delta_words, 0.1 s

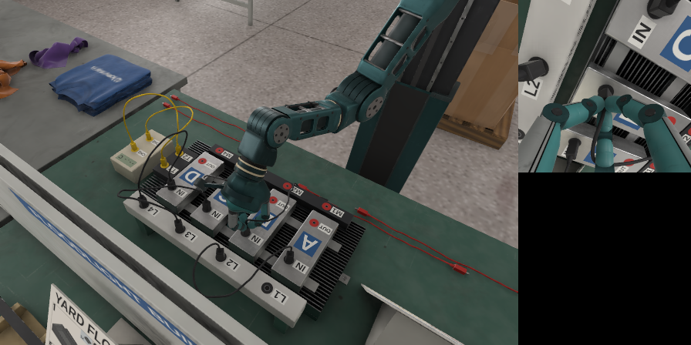R -14 618 408, 0 100 0, 59 0 81, 4, tips 0 -9 153, 8 5 153, -11 6 154. Base. Camera 769, 2 74 67, 100 -3 0

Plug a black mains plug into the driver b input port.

R down 17 tipaway 0 open 16t500522486i473484478m528484477 B500500500
